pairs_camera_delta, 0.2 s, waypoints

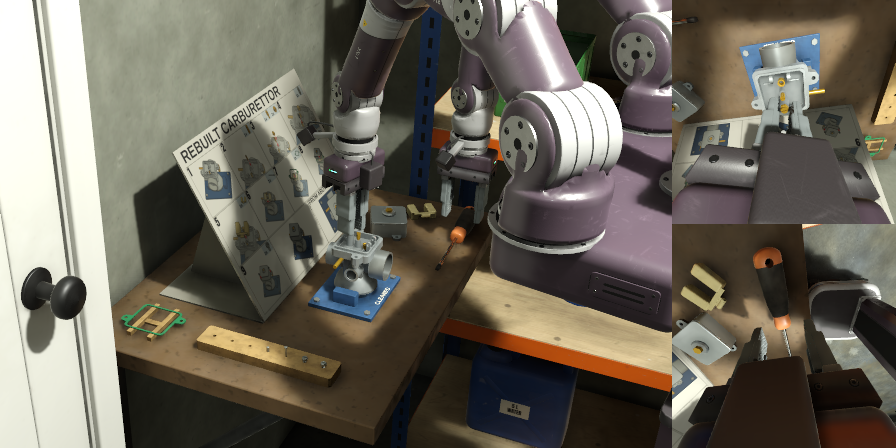R 229 -23 1697, -3 88 47, 91 21 -35, 50. L 25 -1 1507, -3 88 47, -67 33 -66, 16. Base. Camera 852, 3 -88 -48

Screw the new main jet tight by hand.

R: position x=+0 y=+0 z=+0 rotation rx=+0.0 ry=+0.0 rz=-0.1 | L: position x=+0 y=+1 z=+1 rotation rx=+0.4 ry=-15.3 rz=-8.4 grip=+7 | base forward=+0 left=+0 turn_left=+0.0
